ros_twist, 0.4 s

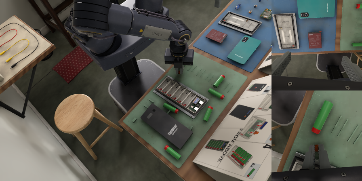R 416 6 30, 0 0 -100, 79 61 0, 7. L 411 280 235, 0 0 -100, 0 -100 0, 110. Base. Camera 780 -364 742, -51 20 -84, 63 75 -20

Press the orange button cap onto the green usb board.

right_twist: {linear: {x: 0.117, y: -0.066, z: 0.061}, angular: {x: 0.00, y: 0.00, z: -0.40}}
right_gripper: {position: 0.000}
left_twist: {linear: {x: -0.001, y: 0.000, z: 0.000}, angular: {x: 0.00, y: 0.00, z: 0.00}}
left_gripper: {position: 0.110}
cmd_vel: {linear: {x: 0.000, y: 0.000}, angular: {z: 0.000}}
